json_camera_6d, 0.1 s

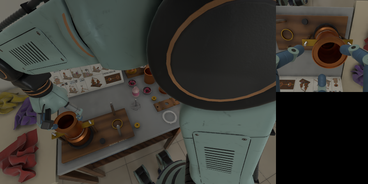R -256 86 439, -1 62 78, -99 -11 7, 76, tips 0 -46 147, 40 23 147, -40 23 147. Base. Camera 627, 0 -63 -78
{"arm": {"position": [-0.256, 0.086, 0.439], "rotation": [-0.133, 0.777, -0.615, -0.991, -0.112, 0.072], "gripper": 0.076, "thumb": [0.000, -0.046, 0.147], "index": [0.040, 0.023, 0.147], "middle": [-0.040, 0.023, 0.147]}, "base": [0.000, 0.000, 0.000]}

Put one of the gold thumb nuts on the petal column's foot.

{"arm": {"position": [-0.213, 0.080, 0.448], "rotation": [-0.072, 0.782, -0.619, -0.997, -0.065, 0.034], "gripper": 0.056, "thumb": [0.000, -0.035, 0.147], "index": [0.030, 0.017, 0.147], "middle": [-0.029, 0.017, 0.147]}, "base": [0.000, 0.000, 0.000]}
